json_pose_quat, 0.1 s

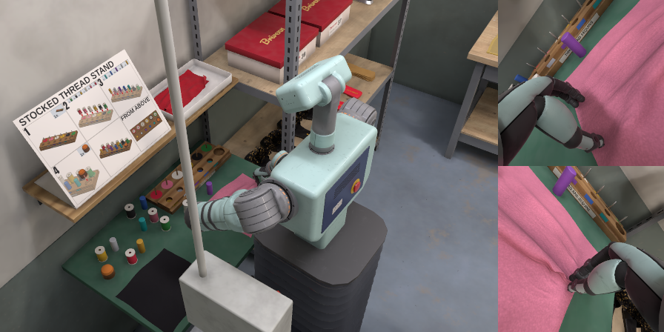R 376 -227 17, -1 0 -100, 100 4 -1, 3, tips 13 33 106, 18 45 106, 3 53 105. L 380 -16 12, 1 0 -100, -100 2 -1, 56, tips 12 -5 104, 18 -73 105, 3 -74 105. Base. Camera -491 890 1544, 45 -54 -71, -78 -62 -2
{"right": {"position": [0.376, -0.227, 0.017], "rotation": [0.001, -0.693, -0.721, 0.003], "gripper": 0.003, "thumb": [0.013, 0.033, 0.106], "index": [0.018, 0.045, 0.106], "middle": [0.003, 0.053, 0.105]}, "left": {"position": [0.380, -0.016, 0.012], "rotation": [0.003, -0.701, 0.713, -0.005], "gripper": 0.056, "thumb": [0.012, -0.005, 0.104], "index": [0.018, -0.073, 0.105], "middle": [0.003, -0.074, 0.105]}, "base": [0.000, 0.000, 0.000]}

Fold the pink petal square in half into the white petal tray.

{"right": {"position": [0.376, -0.227, 0.018], "rotation": [0.002, -0.693, -0.721, 0.004], "gripper": 0.000, "thumb": [0.016, 0.059, 0.094], "index": [0.016, 0.025, 0.097], "middle": [0.003, 0.045, 0.103]}, "left": {"position": [0.379, -0.016, 0.007], "rotation": [0.002, -0.701, 0.713, -0.006], "thumb": [0.012, -0.005, 0.105], "middle": [0.004, -0.074, 0.106]}}
